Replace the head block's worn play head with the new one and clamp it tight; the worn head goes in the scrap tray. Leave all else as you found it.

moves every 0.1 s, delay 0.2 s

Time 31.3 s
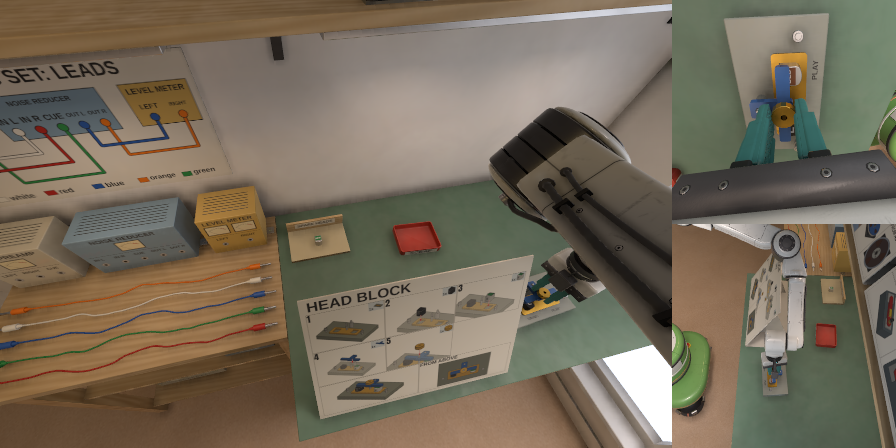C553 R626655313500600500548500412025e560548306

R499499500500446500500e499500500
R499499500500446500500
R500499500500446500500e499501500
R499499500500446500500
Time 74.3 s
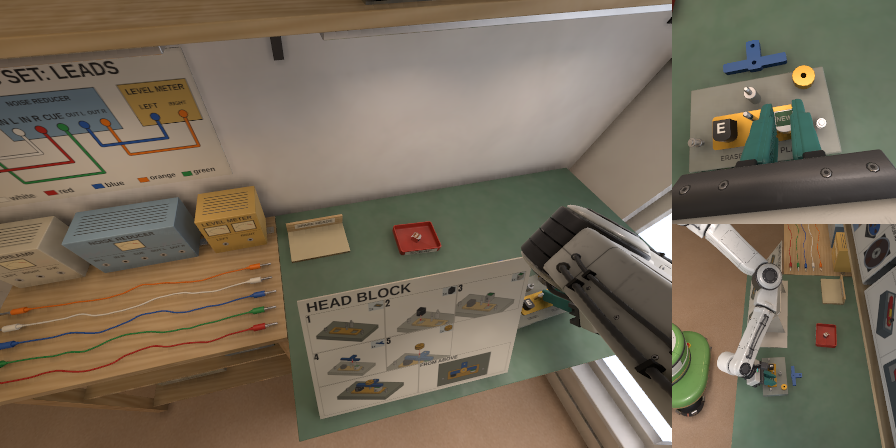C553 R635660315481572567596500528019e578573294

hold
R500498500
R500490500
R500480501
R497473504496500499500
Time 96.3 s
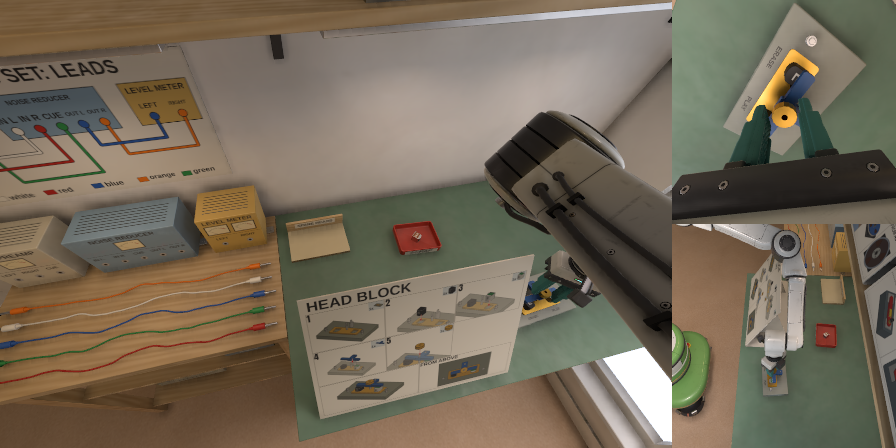C553 R627654313500600500408499539032e559549306

R499500500500446500500
R500499499500447500500e499501500
R500499500500447500500
R501499500501446500500e500500500
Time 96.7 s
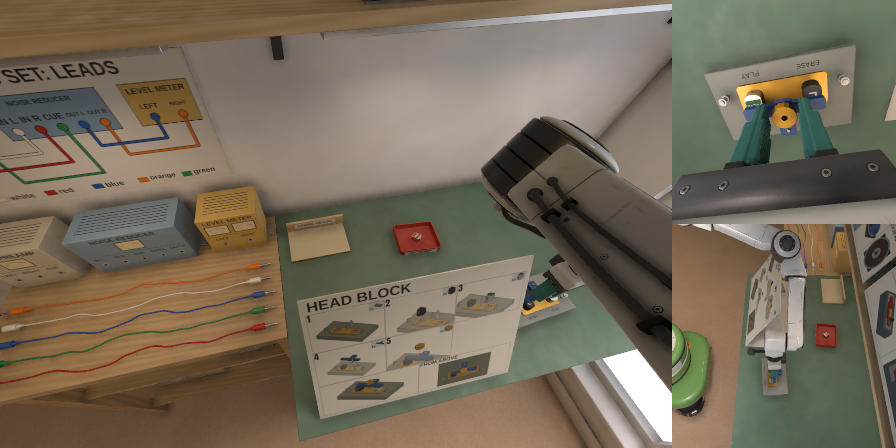C553 R626655312499600500408499462032e558550306

R500500500501446500500
R500500500500446500500e497503499
R500500500500448500500
R500499500500464500500
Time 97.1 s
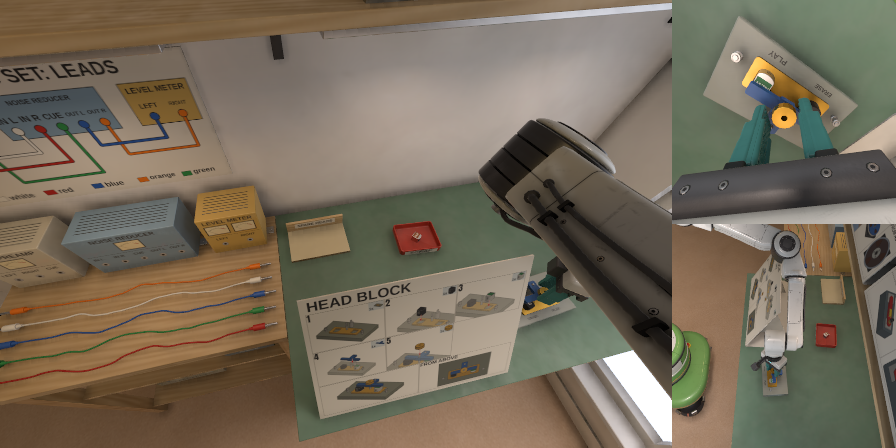C553 R627654313499600500453500412032e558551306

R500499499500485500500e499500500
hold
hold
R500500500500500500486
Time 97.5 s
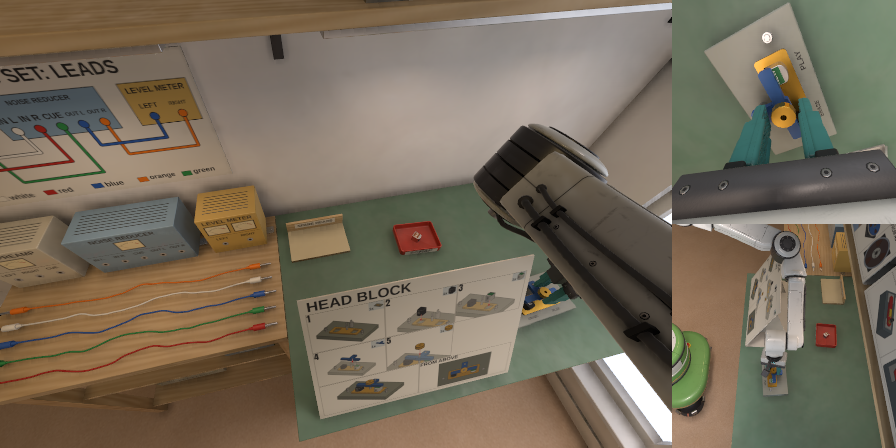C553 R627654312500600500503500400032e557552305

hold
hold
hold
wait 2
R500500499500502500500
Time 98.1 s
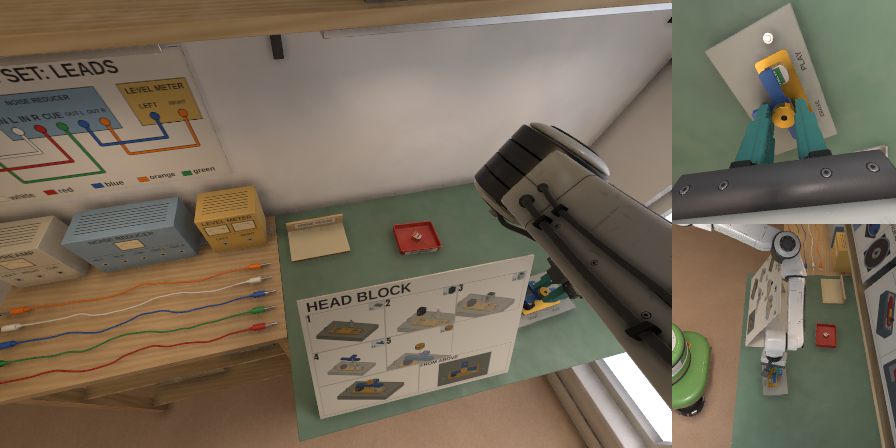C553 R627654313500600500503500400025e557552305

R500500499500518500493
R500500499500539500500e502496501
R500500499500550500500
R500500499500553500500e503496501
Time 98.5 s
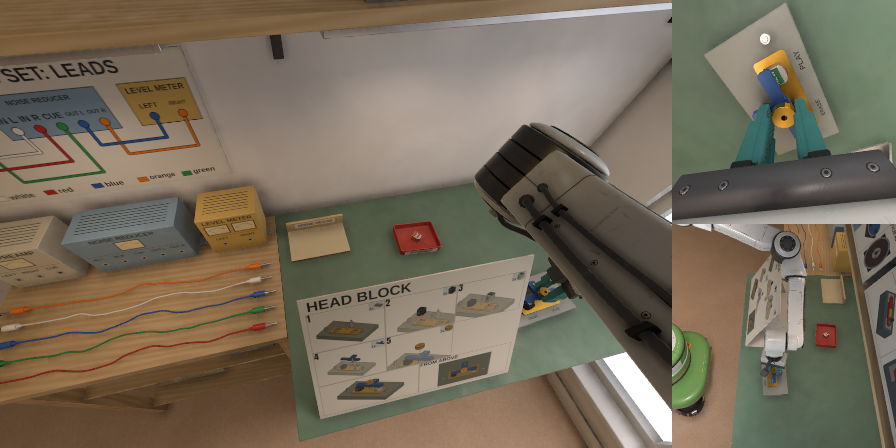C553 R627654313500600500493500400025e557552305

R500500500500554500500
R500500500500554500500e503497501
R500500500500554500500
R500500500500554500500e503496501
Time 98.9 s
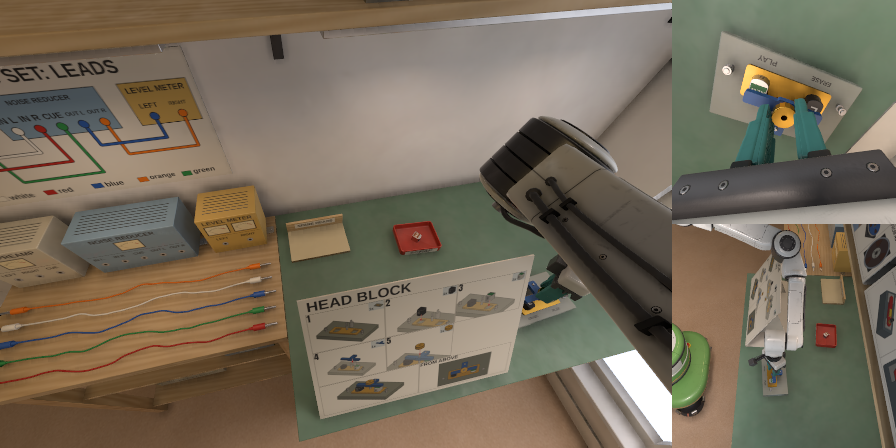C553 R627654312500600500426500433025e558550306

R500500500499554500500
R500500500500554500500e501499500
R500500500500554500500
R501500500500554500500e502498500
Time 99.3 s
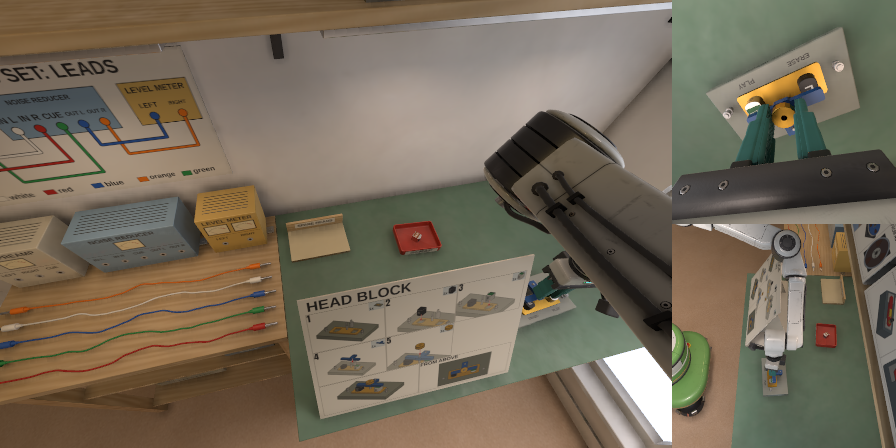C553 R627654312500600500400500506025e559549306

R501500500500553500500
R501500500500554500500e503497501
R501500500500554500500
R501500500500554500500e502499500
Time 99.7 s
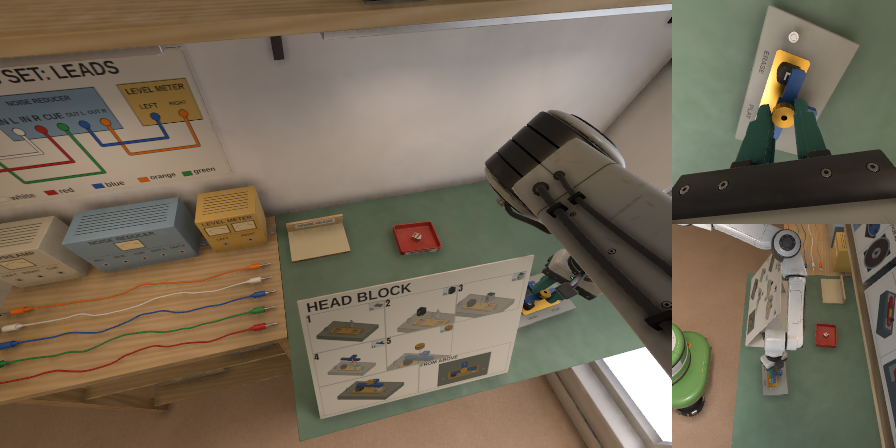C553 R626655312500600500427500568025e559549306

R501500500499554500500e503498500
R501500499499554500500
R501500499500554500500e500500500
R501500499500554500500e501500500
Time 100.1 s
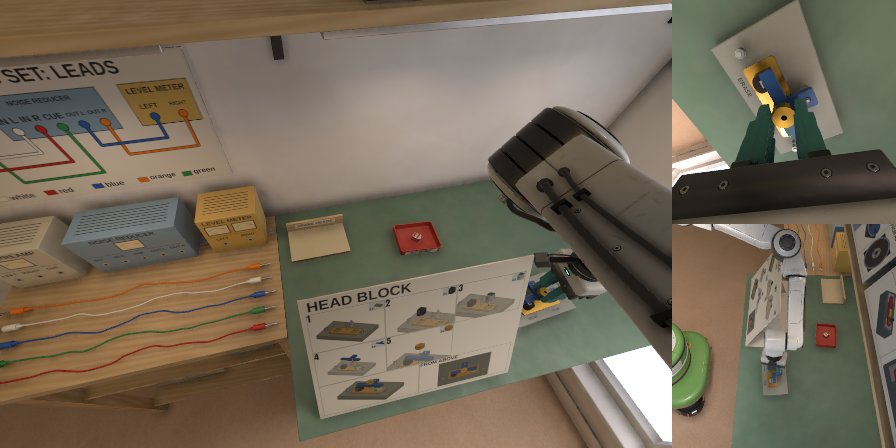C553 R626655313499600500497500600025e560548306

R501500499499554500500e501499500
R501500499499554500500
R501500499499554500500e501499500
R501500498499553500500
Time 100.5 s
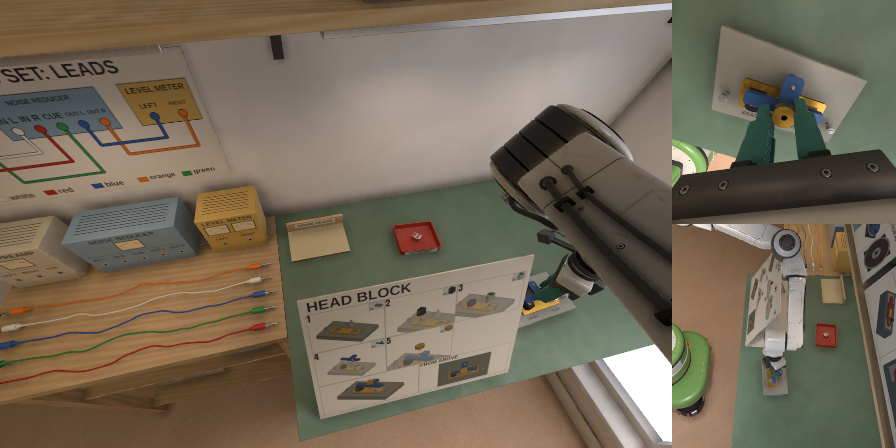C553 R626654313499600500576500565025e560548306

R501500498499553500500e501499500
R501500498499554500500
R500500498499554500500e501499500
R500500498499554500500
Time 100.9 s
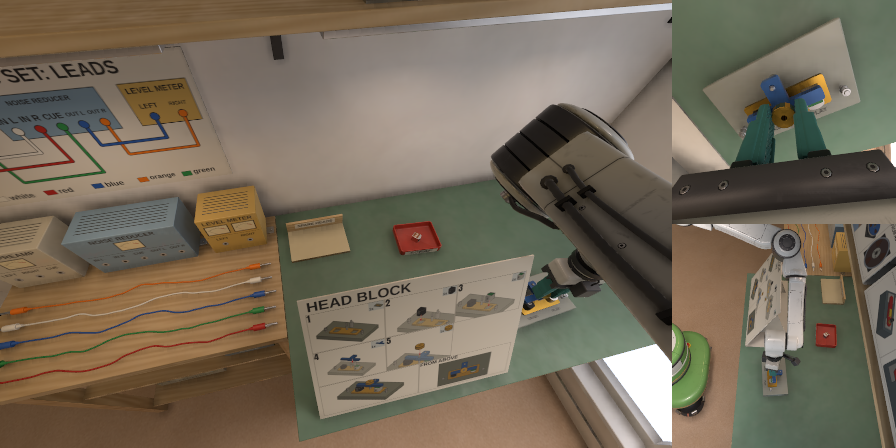C553 R627655313500600500600500492025e560547306

R500500498499554500500e501500500
R500500499499553500500
R500500499500536500500
R500500499500515500500e503497501
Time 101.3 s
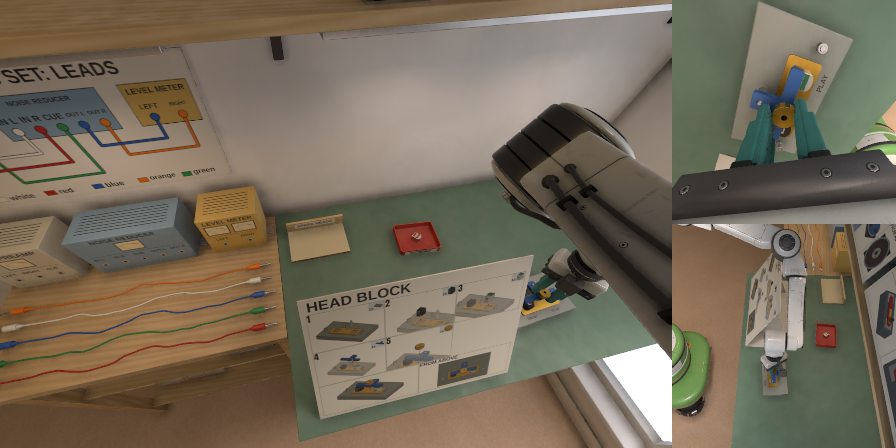C553 R627655313500600500564500423025e560547306

hold
hold
R500500499499500500510
R500500499499500500508
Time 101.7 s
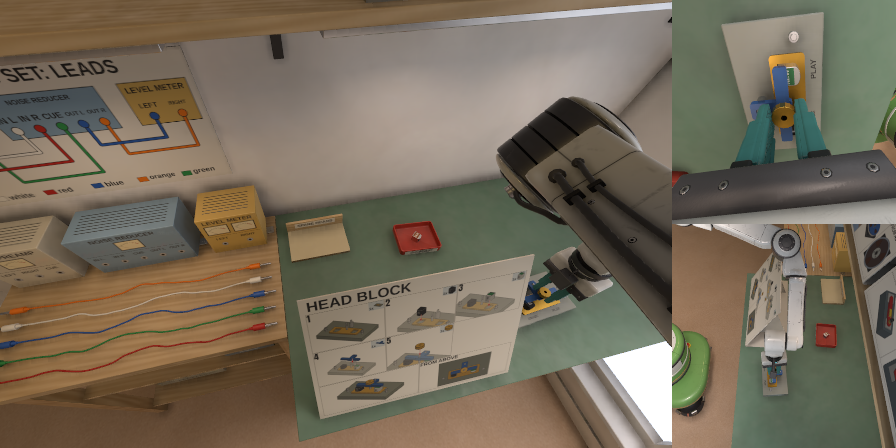C553 R627654313500600500536500407025e561546307

hold
hold
R499499500500498500500
R499499500500482500500
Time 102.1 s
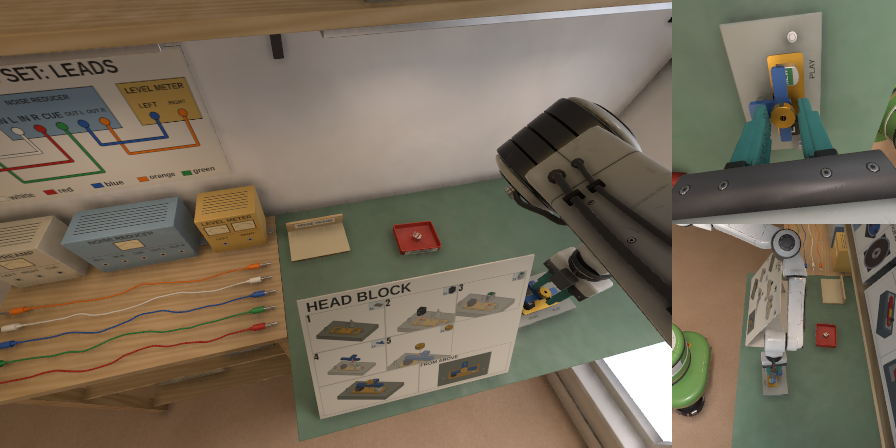C553 R627654312500600500536500407035e561546307

R500499500501461500500
R501500500500449500500e502500500
R500500500500447500500
R500500500500447501500
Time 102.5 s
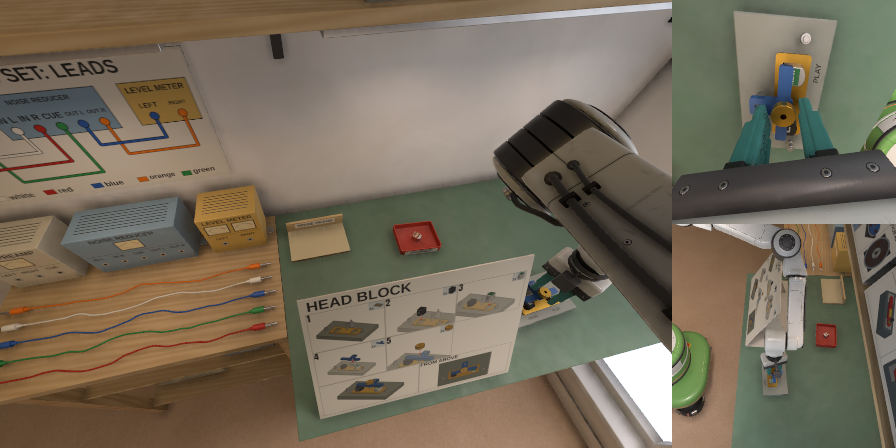C553 R627654312500600500560500420033e560547306

R500500500500446500500e501501500
R500500500501446500500
R500499500501446500500
R500499499500446500500e500501500
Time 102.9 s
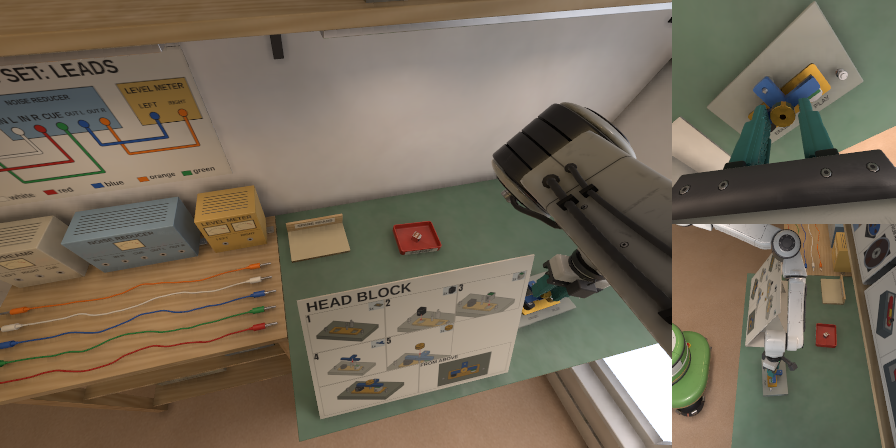C553 R627654312500600500599500486033e561547306

R500500500500446500500
R500500500500447500500e501500500
R500500500500447500500
R500499500500446500500
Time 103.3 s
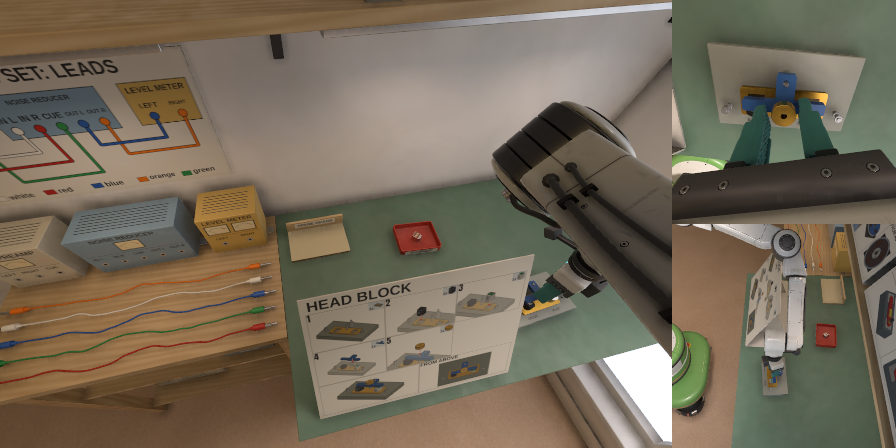C553 R627654313500600500579500561033e560547306

R500500500500446500500e500501500
R500499500500446500500
R500499500500446501500e501500500
R499500499500446501500
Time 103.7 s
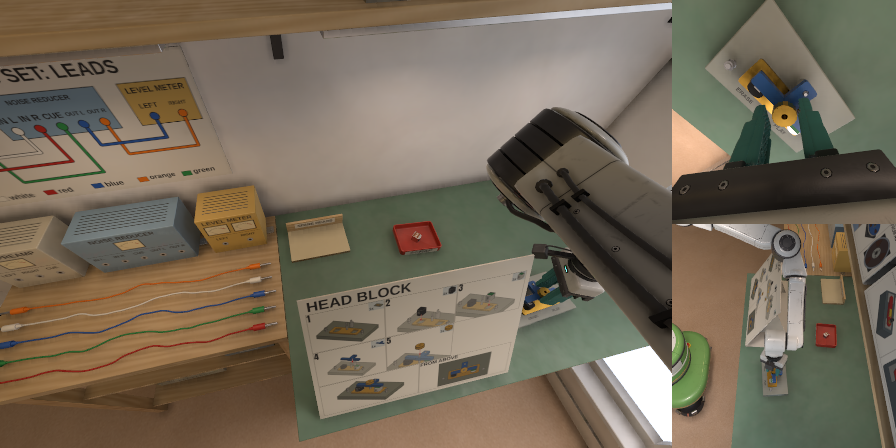C553 R627654312500600500512500599033e560548306

R500500500500447500500e501500500
R500500500501447500500
R500499500501446500500
R500499499500446500500e497504499
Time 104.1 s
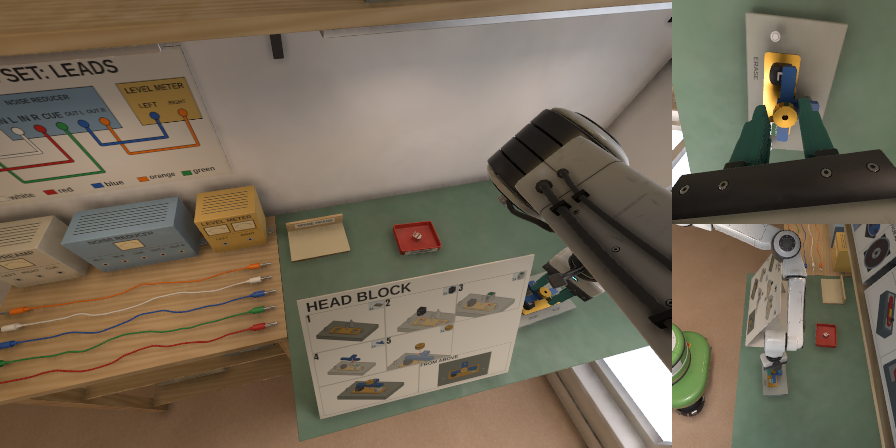C553 R627654312499600500446500584033e560548306

R500500500500446500500e500500500
R500500500500446500500
R500500500500446500500
R500500500500447500500e497503499
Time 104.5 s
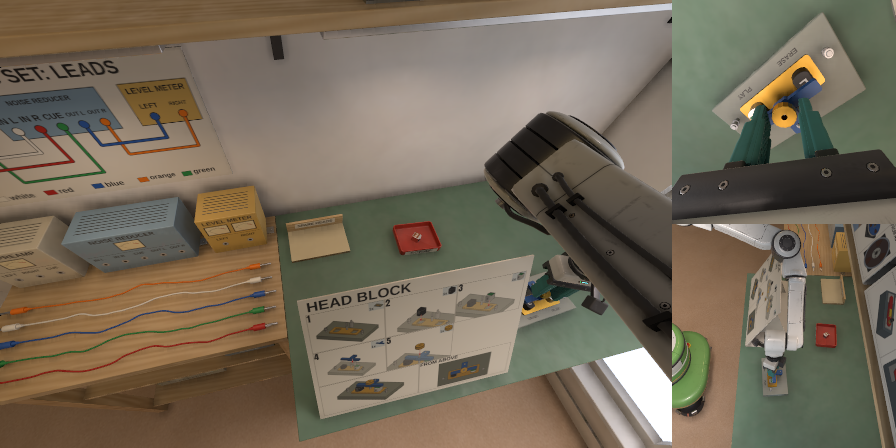C553 R627655312499600500401499511033e559549306

R500500500501447500500
R500499500501446500500e500500500
R500499499500446500500
R501499500500447500500e500501500
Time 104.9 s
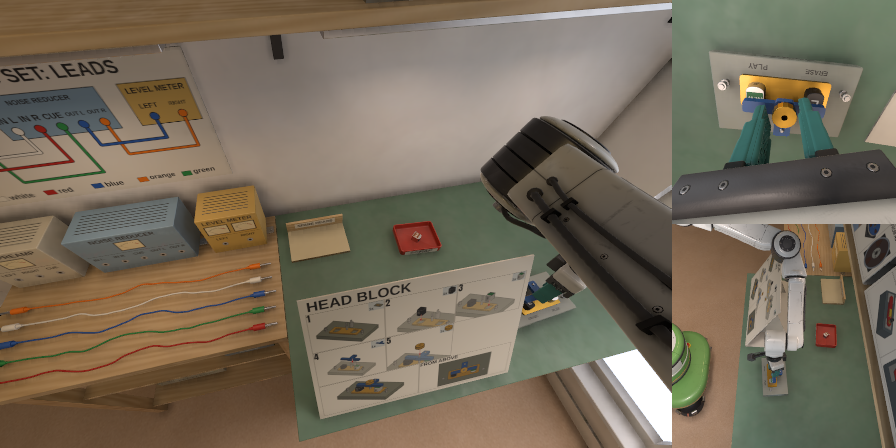C553 R627655313499600500422500437033e558551306

R500500500500448500500
R500500500500464500500
R500500499500485500500
hold
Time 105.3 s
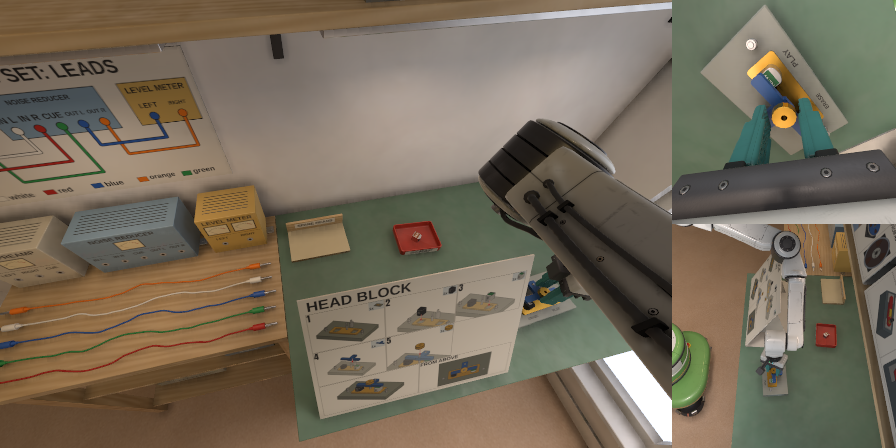C553 R627654313499600500489500401033e558551305

hold
R500500500500500500486
hold
hold
hold
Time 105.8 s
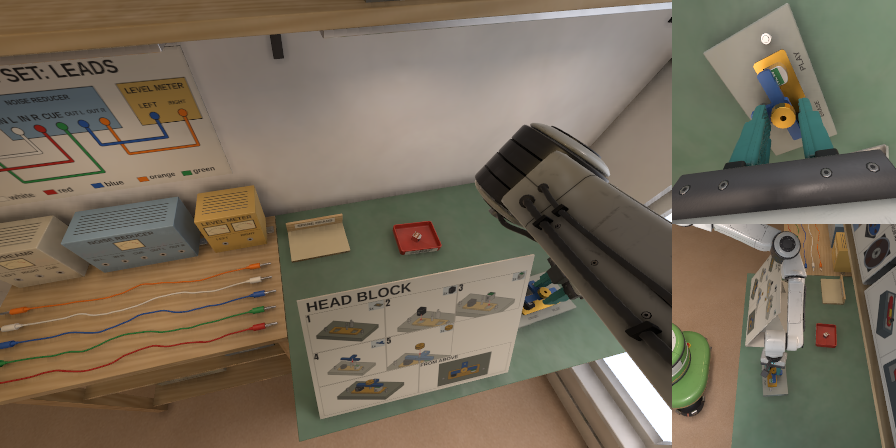C553 R627654312500600500502500400033e557552305

hold
hold
R499499499500502500492
R499499499500518500500e502496501
R500499499500538500500
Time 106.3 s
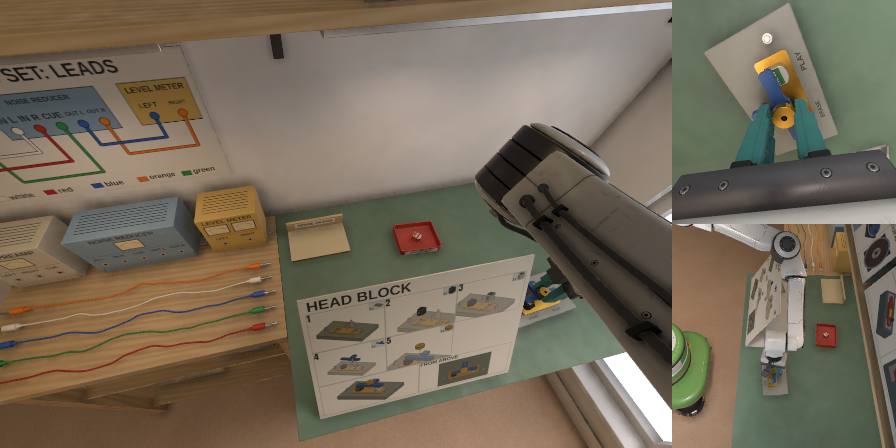C553 R627654313500600500503500400025e557552305

R500499499500550500500e503496501
R500499499500554500500
R500499500500555500500e502496501
R500499500500554500500
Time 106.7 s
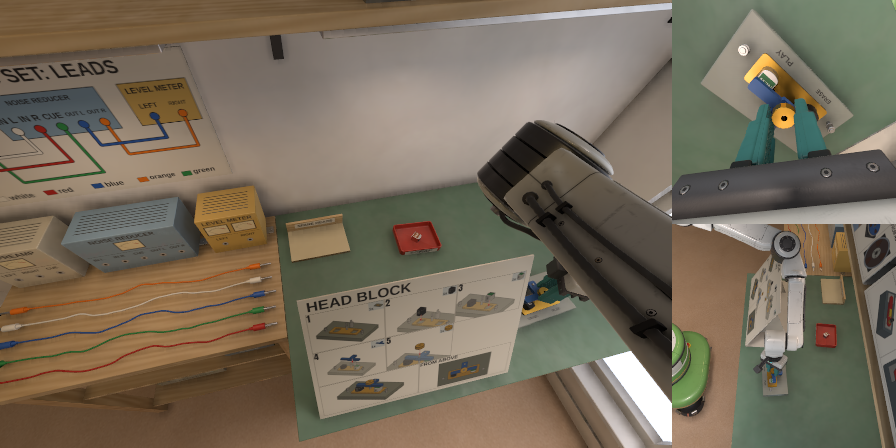C553 R627655313500600500467500406025e558551306

R500499500500554500500e502496501
R500499500500553500500
R500499500500553500500e503496501
R500499500500554500500
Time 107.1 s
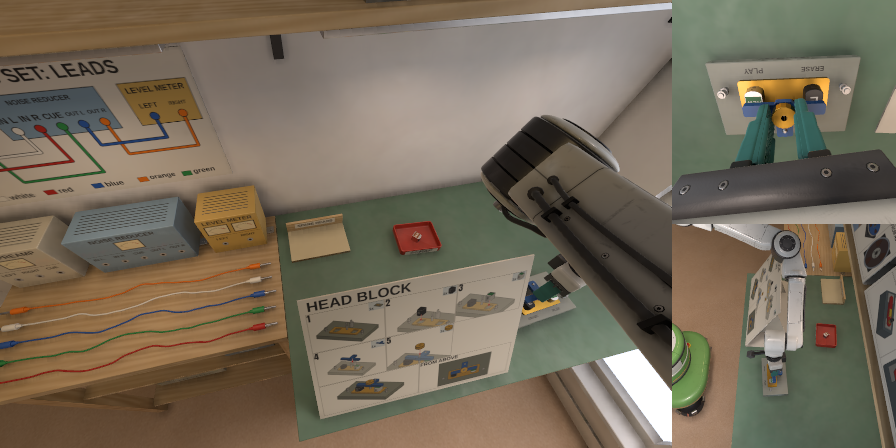C553 R627655312500600500406500467025e559550306

R500499500499554500500e501499500
R501499500499554500500
R501499500500554500500e504496501
R501499500500554500500
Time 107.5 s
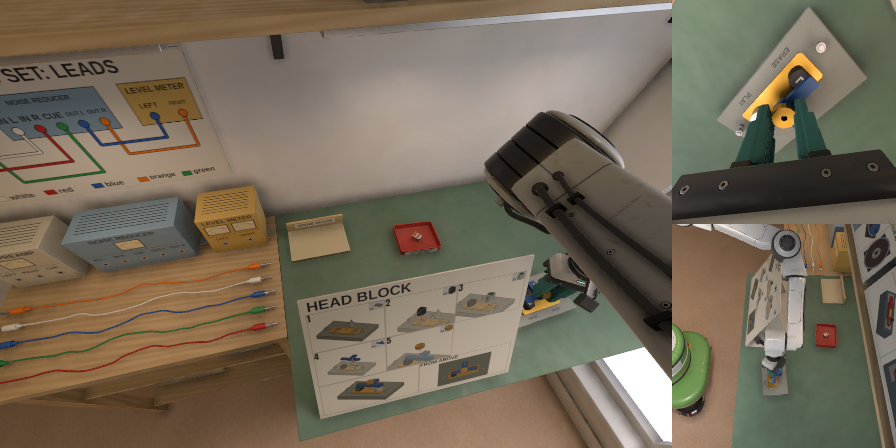C553 R626655312500600500406500535025e559549306

R501499500500554500500
R501499500500554499500e500499500
R501499500500554499500
R501499499500553500500e503496501
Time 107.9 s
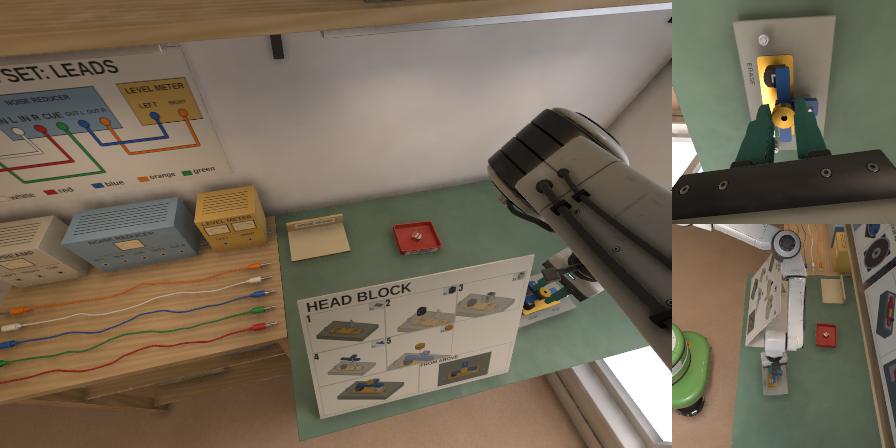C553 R626655312499600500468500595025e559549306

R502499499499553500500
R502499499499554500500e502499500
R501499499499554499500
R501499499499554499500e502498501
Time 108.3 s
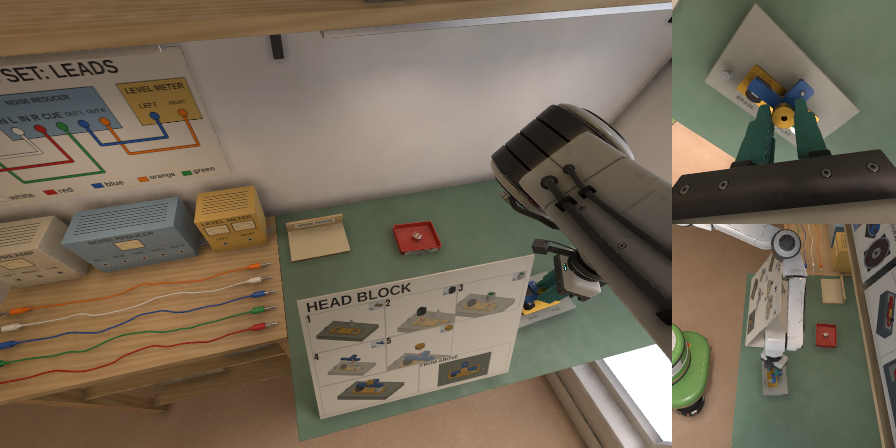C553 R626655313499600500545500589025e560548306

R501499498499554500500
R501499498500554500500
R501499498499554500500e502499500
R501499498499554500500
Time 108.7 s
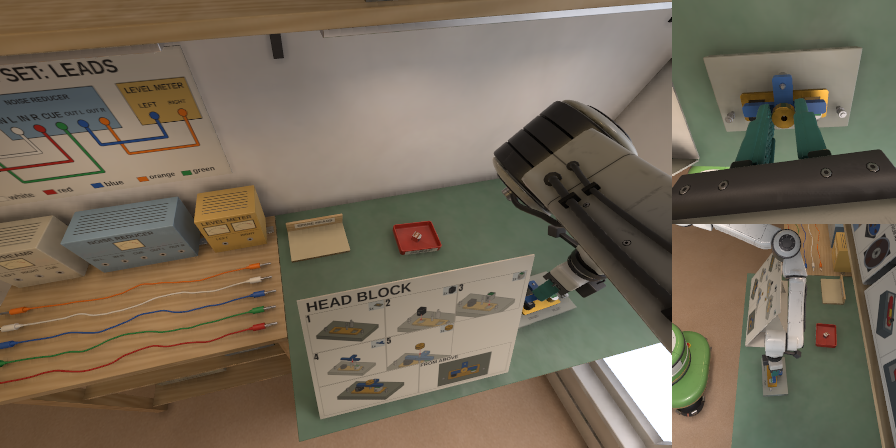C553 R626654313499600500595500531025e560547306

R501499498499554500500e501499500
R500499498499554500500
R500499498499554500500e501499500
R500499498500552500500
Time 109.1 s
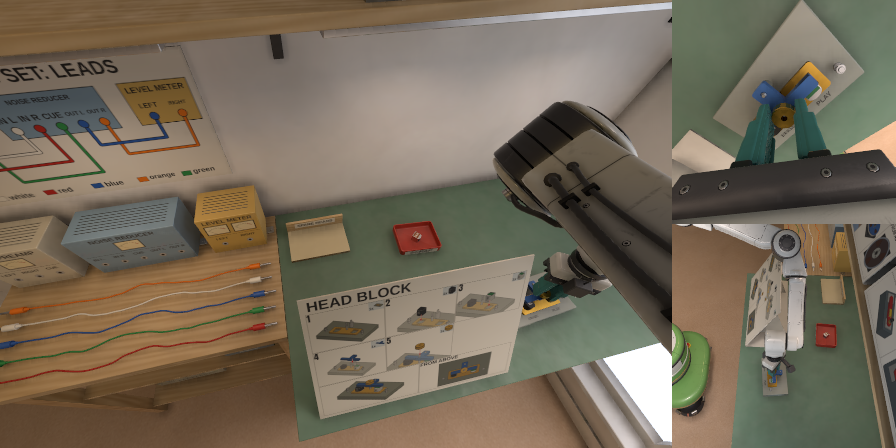C553 R627655313500600500589500454025e561547306

R500499499500536500500
R500499499499515500500
hold
hold
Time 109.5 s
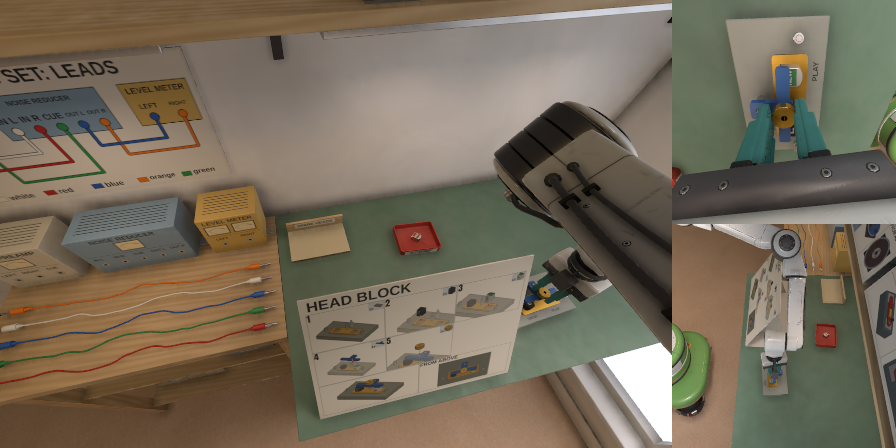C553 R627655313500600500542500409025e561547306

R500499499500500500500
hold
R500499499500500500510
R500499499500500500508
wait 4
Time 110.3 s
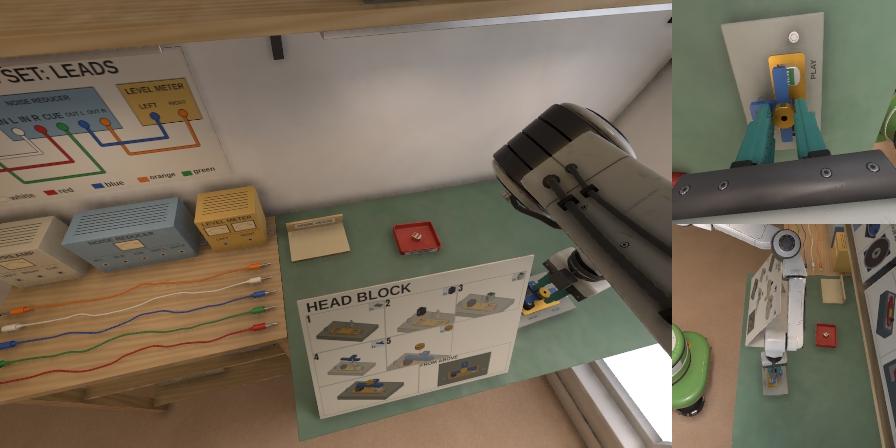C553 R627655313500600500536500407025e561547306

R499500500500492500500
R499500500500471500500e502498501
R500500500500454500500
R501499500500447500500
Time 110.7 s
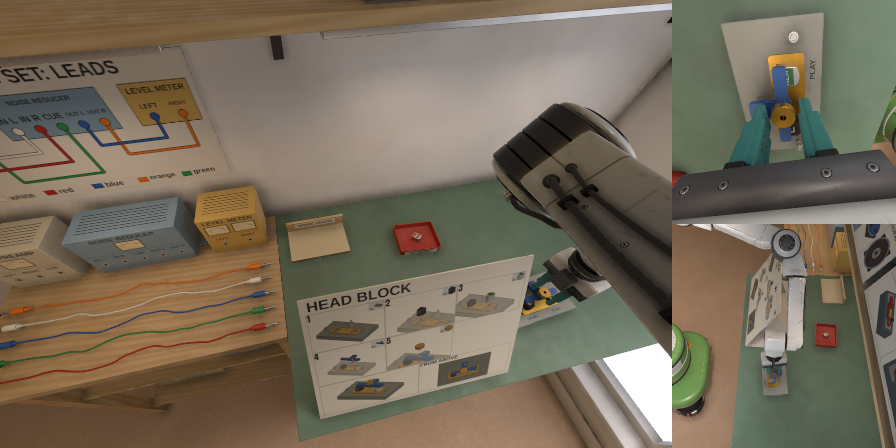C553 R627655312500600500540500408033e560547306

R500499500500446500500e501499500
R500500500500446500500
R500500500500446501500
R499500499500446501500e501500500
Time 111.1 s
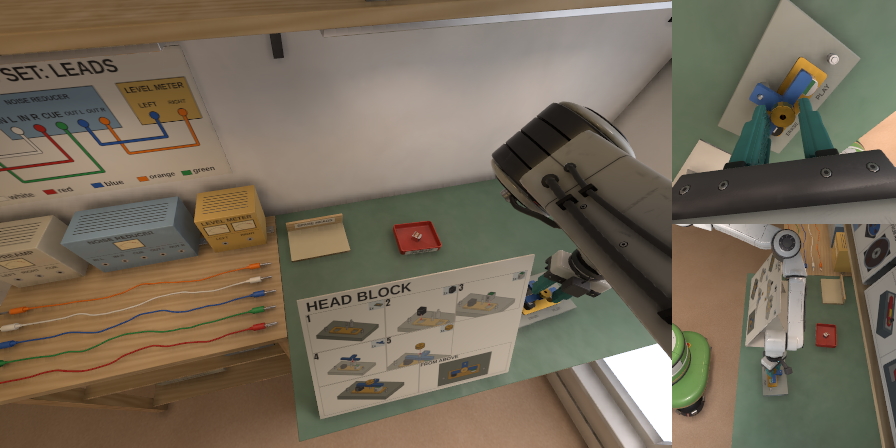C553 R627654312500600500591500458033e560547306

R500500500501447500500
R500499500501447500500
R500500500500446500500e500500500
R500500500500446500500
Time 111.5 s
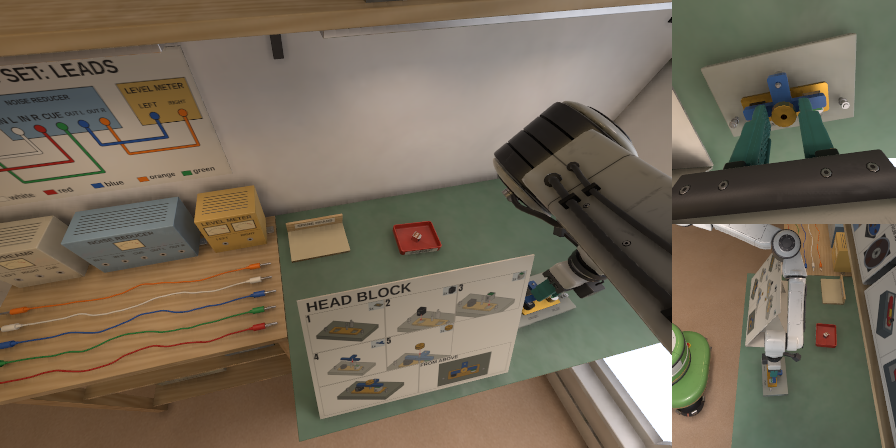C553 R627655312499600500597501526033e560547306

R500499500500446500500
R500500499500446500500e500500500
R500499500500446500500
R500499500500446500500
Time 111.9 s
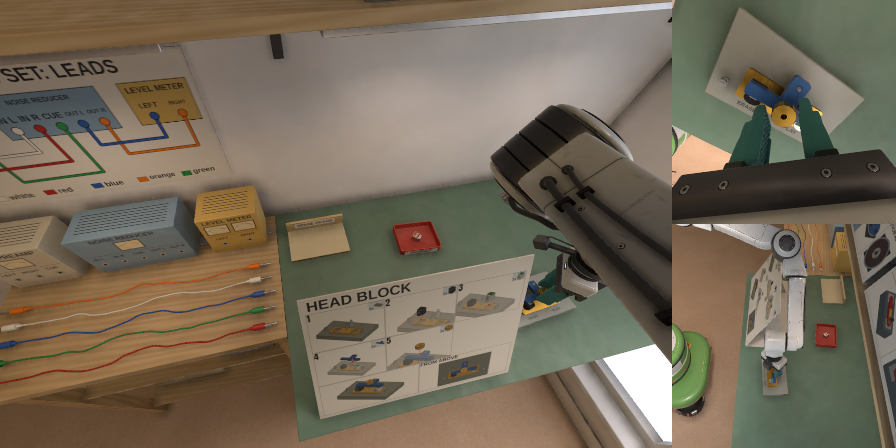C553 R627655312500600500541500591033e560548306

R500500500500446501500e500502499
R500500500500446501500
R500499500501447500500e500500500
R500500499501447500500
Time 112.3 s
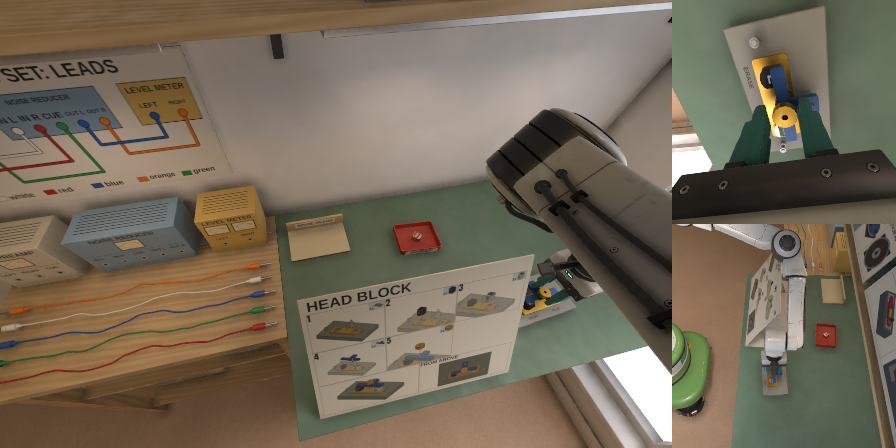C553 R627655312500600500463500593033e560549306

R500500500500446500500e500501500
R500500500500446500500
R500499500500446500500e499501500
R500500499500446500500
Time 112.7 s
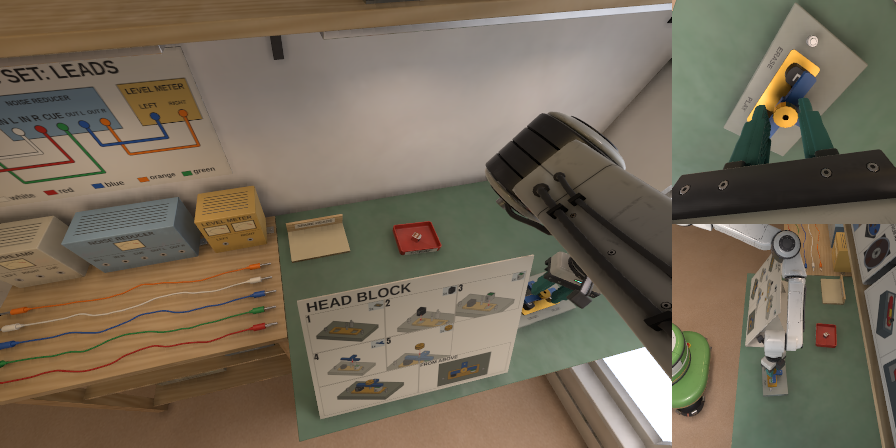C553 R627655312499600500412499548033e559549306

R500500500500446500500e499500500
R500500500500446500500
R500499500501446500500
R500499499501446500500e497503499
